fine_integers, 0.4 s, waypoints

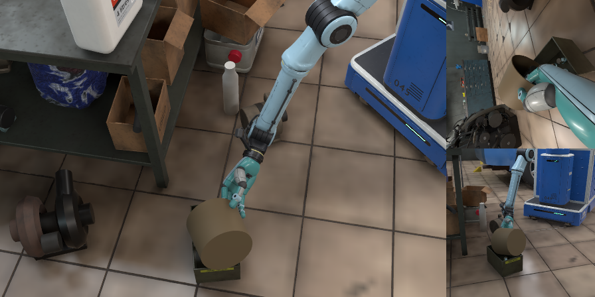R 1048 27 242, 45 87 21, 73 -22 -64, 0, tips 25 76 132, 25 88 151, 5 88 152, -15 94 146, -36 89 131. Camera 1464 654 1604, -29 -49 -82, -83 56 -4
104784,2739,24215,-14206,-2713,-11118,0,2473,7622,13231,2459,8803,15134,490,8827,15202,-1497,9356,14614,-3619,8865,13083

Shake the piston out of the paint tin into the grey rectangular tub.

104876,3278,24752,-13706,-2709,-11342,0,2811,9198,11842,2417,7233,14862,514,7537,14924,-1518,8167,14406,-3114,10129,12931
